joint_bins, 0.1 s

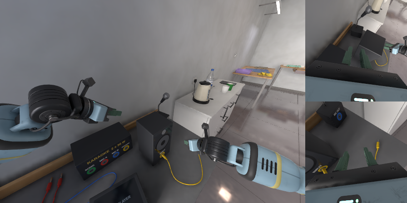R joints 83 50 -75 112 -151 60 64, 595 -217 885, 72 12 -68, 13 -99 -4, 46. L joints 90 46 -44 123 -121 77 33, 550 155 1120, 69 -42 -59, -52 -85 0, 24. Torso joints 426. Base. Camera 194 0 1363, 88 0 -48, 0 -100 0

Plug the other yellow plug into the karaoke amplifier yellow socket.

128 126 130 121 127 136 132 106 128 128 128 128 128 128 128 56 128 128 128 128
